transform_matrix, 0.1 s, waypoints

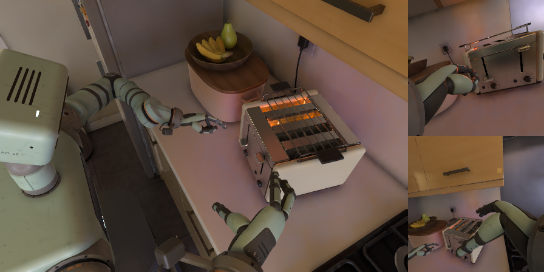R 346 -243 401, 28 82 -49, 95 -15 29, 81, tips 13 -10 103, 18 89 104, 3 90 105. L 462 98 125, 33 -50 -80, -94 -11 -32, 0, tips 28 -66 79, 24 -92 102, 4 -34 54. Camera 211 -392 758, 28 60 -75, 89 -46 -4
right matrix: -0.165 0.946 0.280 0.346 0.547 -0.148 0.824 -0.243 0.821 0.289 -0.493 0.401; gripper: 0.081; thumb: 0.013 -0.010 0.103; index: 0.018 0.089 0.104; middle: 0.003 0.090 0.105
left matrix: -0.071 -0.941 0.332 0.462 -0.857 -0.113 -0.503 0.098 0.511 -0.320 -0.798 0.125; gripper: 0.000; thumb: 0.028 -0.066 0.079; index: 0.024 -0.092 0.102; middle: 0.004 -0.034 0.054

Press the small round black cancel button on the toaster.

right matrix: -0.166 0.946 0.280 0.346 0.547 -0.148 0.824 -0.243 0.821 0.290 -0.493 0.401
left matrix: -0.098 -0.812 0.575 0.468 -0.953 -0.091 -0.290 0.092 0.288 -0.577 -0.765 0.056; index: 0.024 -0.093 0.101
